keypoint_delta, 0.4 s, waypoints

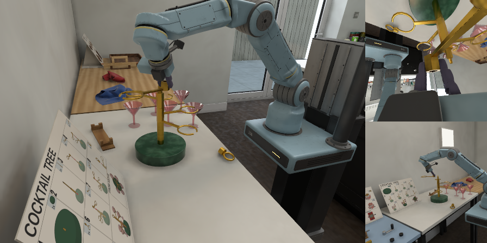R -38 221 738, 21 84 50, -92 0 39, 24. Camera 524, 1 43 90, 100 -3 0

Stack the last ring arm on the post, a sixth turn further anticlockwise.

R471480546500499494547499483
